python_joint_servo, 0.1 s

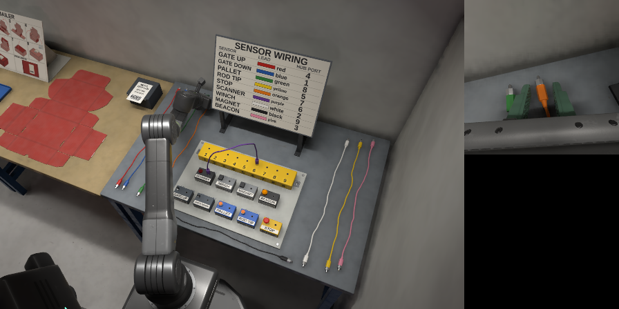R joints -21 76 49 -66 27 -93, 890 194 840, 72 -16 -67, -22 -98 0, 33. Torso joints 463. Base. Camera -119 -367 2116, 49 24 -84, 34 -94 -6
arm.servo_j([-0.369, 1.331, 0.861, -1.148, 0.468, -1.616])
arm.gripper.move(0.033)
torso.move(0.463)
base.move(0.000, 0.000, 0.000)

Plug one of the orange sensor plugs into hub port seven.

arm.servo_j([-0.368, 1.336, 0.861, -1.158, 0.465, -1.605])
